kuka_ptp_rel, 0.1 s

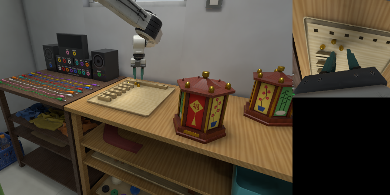R joints 36 60 -92 64 -117 76 10, 866 36 71, 0 0 -100, 37 -93 1, 36. Torso joints 536. Base. Camera -140 -536 415, 82 42 -39, 46 -89 3

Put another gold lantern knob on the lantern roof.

PTP_REL {A1 -0.35, A2 -0.43, A3 -0.09, A4 -0.99, A5 -0.15, A6 -0.68, A7 -0.42}
